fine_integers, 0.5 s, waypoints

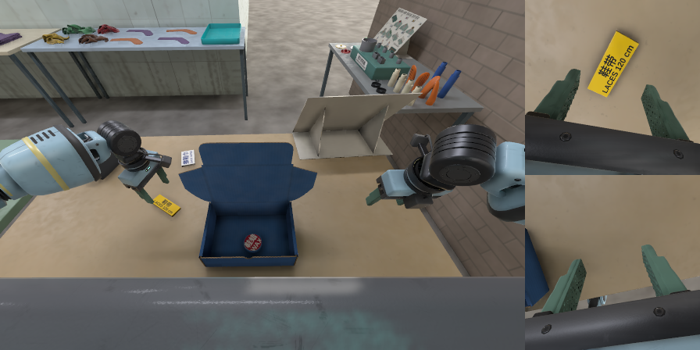R 375 -302 1025, 27 -1 -96, 1 -100 1, 65. L 485 334 923, 2 -3 -100, -96 29 -3, 71. Base. Head 0 49. Camera 99 0 1434, 66 0 -75, 0 -100 0
37457,-30204,102493,31039,130,4191,6452,48458,33444,92253,18620,-25211,569,7089,0,0,0,-16,8512

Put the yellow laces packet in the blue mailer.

37398,-30148,102473,31038,123,4210,6362,50219,35306,91848,15495,-27271,172,7089,-27,7,0,-10,8501
